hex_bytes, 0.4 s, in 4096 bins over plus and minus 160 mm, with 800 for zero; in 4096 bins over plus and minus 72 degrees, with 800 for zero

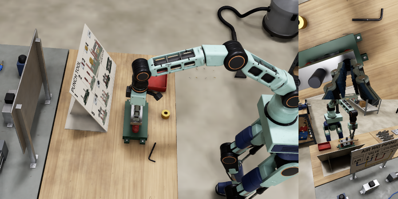R 57 1369 1026, 0 100 0, -9 0 -100, 11. Base. Camera 2410, 6 77 63, 100 -8 0

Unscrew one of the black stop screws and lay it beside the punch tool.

7FE7FA7FC8008052DCFF9800800800
